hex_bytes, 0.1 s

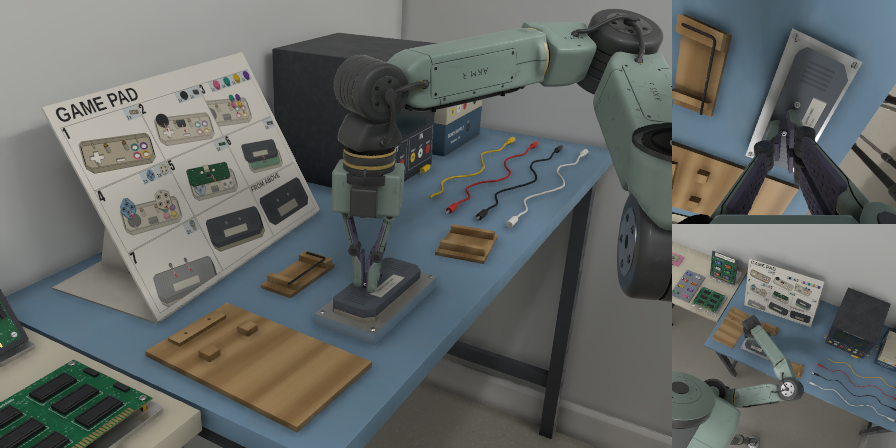R 42 436 819, 0 100 0, 98 0 -19, 5. Base. Camera 487, 0 41 91, 100 0 0

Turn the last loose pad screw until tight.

8028098007F580295FFFF800800800
